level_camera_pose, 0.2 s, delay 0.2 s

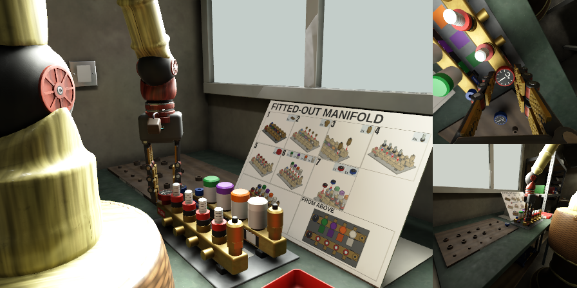R -126 283 769, 0 100 0, -100 0 -3, 35. Base. Camera 1215, -1 22 97, 100 3 0
R469571442500600500400500497035 B500500500

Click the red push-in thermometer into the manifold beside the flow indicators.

R469570442501600500400501497047
